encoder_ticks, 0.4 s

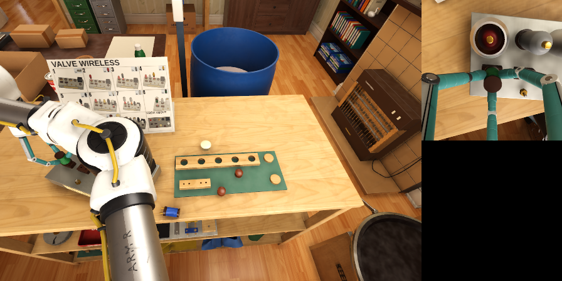R joints 98 14 -92 63 95 -93 -149, 722 -70 103, -3 -1 -100, -95 -30 3, 23, tips 0 -16 198, 16 10 199, -16 10 199. Torso joints 330. Base. Camera 185 -302 674, 50 -33 -80, -50 -87 4
3158,2212,1003,2763,3129,994,355,23,0,-16,198,16,10,199,-16,10,199,330,0,0,2048

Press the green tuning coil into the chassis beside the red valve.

3157,2212,1004,2763,3128,993,354,29,0,-20,198,19,11,199,-19,12,199,330,0,0,2048
